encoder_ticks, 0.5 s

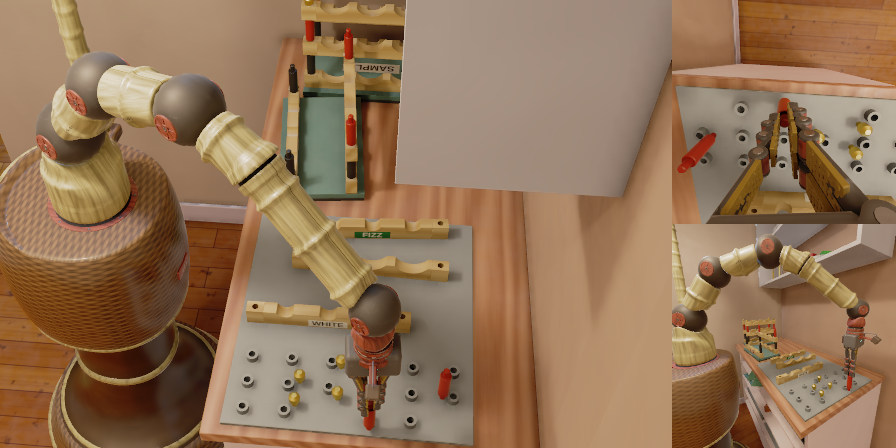R joints 26 37 25 64 0 52 -128, 674 -312 111, 0 0 -100, -98 -21 0, 9. Torso joints 234. Base. Camera 780 -1079 1484, -14 64 -76, 98 21 -1
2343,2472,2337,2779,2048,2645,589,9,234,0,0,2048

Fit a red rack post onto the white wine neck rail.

2336,2371,2356,2864,2049,2645,595,0,234,0,0,2048
